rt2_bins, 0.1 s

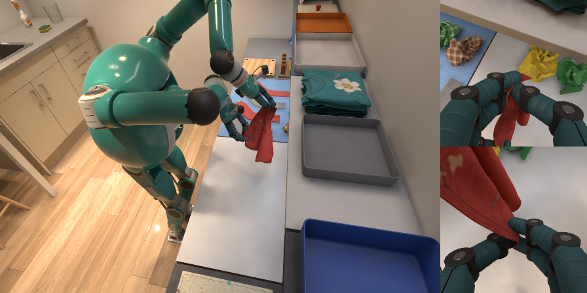R 420 -38 210, 51 -27 -81, -47 -88 -1, 0, tips 0 -3 145, 12 2 146, -12 3 147. L 508 -22 362, 62 21 -75, 34 -94 1, 0, tips 0 2 144, 12 0 146, -12 -1 146. Base. Camera 526 -729 877, -20 67 -71, 97 22 -7

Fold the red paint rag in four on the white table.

0 126 126 128 130 133 136 254 128 128 128 128 128 128 128 128 128 128 127 127 124 129 123 255 128 128 128 128 128 128 128 128 128 128 128 128
